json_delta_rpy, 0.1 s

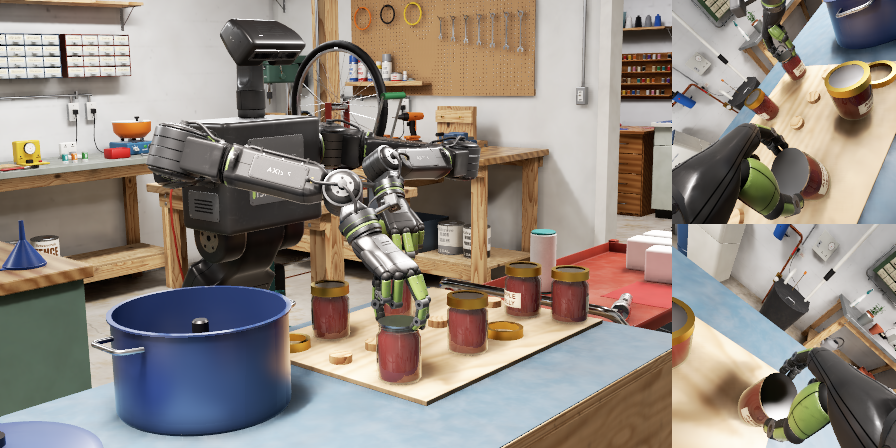R 648 -245 990, 0 0 -100, 100 -3 0, 64, tips 15 8 124, 24 87 125, 6 87 125, -10 40 63, -21 39 57. L 408 32 990, -1 0 -100, -89 46 1, 64, tips 15 -9 124, 24 -88 126, 7 -87 126, -10 -41 64, -22 -39 58. Base. Camera 1518 -1282 1383, -69 71 -17, 72 69 -3

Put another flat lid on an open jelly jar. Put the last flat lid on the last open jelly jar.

{"right": {"position": {"x": -0.4, "y": 0.1, "z": 1.8}, "rotation": {"roll": 0.0, "pitch": 0.0, "yaw": 0.3}, "thumb": {"thumb_x": 0.5, "thumb_y": -2.2, "thumb_z": 0.2}, "index": {"index_x": 0.1, "index_y": 1.3, "index_z": 0.7}, "middle": {"middle_x": 0.0, "middle_y": 1.3, "middle_z": 0.1}}, "left": {"position": {"x": 0.4, "y": 0.3, "z": 1.5}, "thumb": {"thumb_x": 0.0, "thumb_y": 1.5, "thumb_z": 0.0}, "index": {"index_x": 0.0, "index_y": -1.1, "index_z": 0.0}, "middle": {"middle_x": 0.0, "middle_y": -0.9, "middle_z": 0.1}}}
